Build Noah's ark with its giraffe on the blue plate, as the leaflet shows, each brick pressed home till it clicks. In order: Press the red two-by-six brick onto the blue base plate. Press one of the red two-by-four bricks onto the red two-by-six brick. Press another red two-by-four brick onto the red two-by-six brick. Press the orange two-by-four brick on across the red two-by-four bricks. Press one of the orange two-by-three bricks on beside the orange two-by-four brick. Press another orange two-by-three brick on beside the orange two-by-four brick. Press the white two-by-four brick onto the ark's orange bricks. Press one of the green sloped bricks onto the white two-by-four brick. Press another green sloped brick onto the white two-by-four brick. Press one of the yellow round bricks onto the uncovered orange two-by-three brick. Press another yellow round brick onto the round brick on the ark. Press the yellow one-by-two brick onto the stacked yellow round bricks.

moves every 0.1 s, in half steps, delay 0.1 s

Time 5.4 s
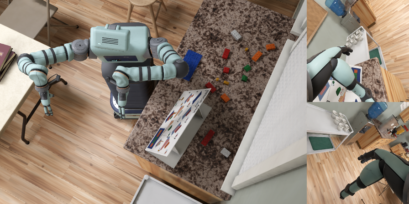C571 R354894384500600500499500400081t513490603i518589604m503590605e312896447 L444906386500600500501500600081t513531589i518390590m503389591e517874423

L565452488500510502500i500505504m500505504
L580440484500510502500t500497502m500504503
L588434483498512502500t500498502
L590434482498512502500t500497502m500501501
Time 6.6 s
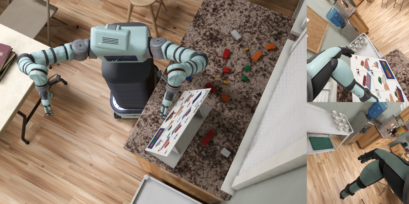C571 R354894384500600500499500400081t513490603i518589604m503590605e312896447 L502873375494600502529500596081t513524595i518397595m503396597e542882436

L609498502500510500500
L610510506500510500500
L606522508500512502500
L604532508500512502500
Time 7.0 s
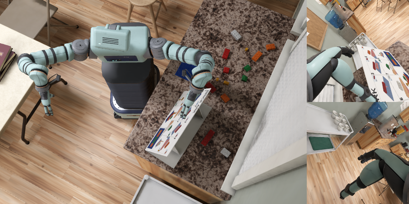C571 R354894384500600500499500400081t513490603i518589604m503590605e312896447 L527875375493600503538500593081t513525595i518397595m503396597e548885441

L601540511502512500500
L595546512502512500500
L589554511500512502500
L587562511500512502500
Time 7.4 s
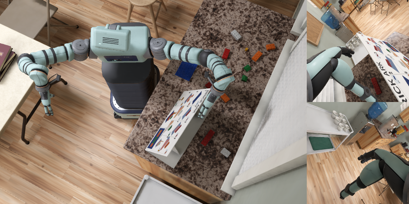C571 R354894384500600500499500400081t513490603i518589604m503590605e312896447 L549885377491600504547500588081t513524595i518397595m503396597e553891444

L580570508502512500500
L569578504502512500500
L554588496502512500500
L537596488500512500500
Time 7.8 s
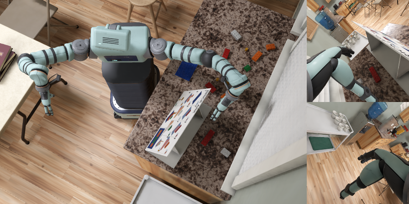C571 R354894384500600500499500400081t513490603i518589604m503590605e312896447 L564900377490599506554500584081t513524595i518397595m503396597e557897447

L511596478500508500500
L485594468500504500500
L464588461500502500500
L451582457
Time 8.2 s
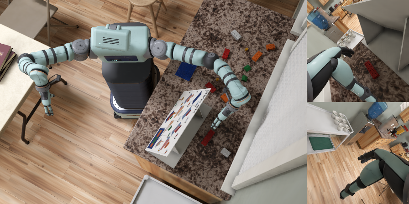C571 R354894384500600500499500400081t513490603i518589604m503590605e312896447 L567925371490599507560500580081t513524595i518397595m503396597e560906447

L444580452
L446578452
L465578455
L484574462
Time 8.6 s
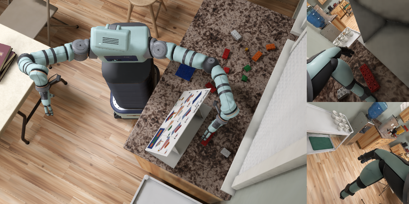C571 R354894384500600500499500400081t513490603i518589604m503590605e312896447 L556943360490599507560500580081t513524595i518397595m503396597e560913444

L501554478
L511532490
L508514499
hold
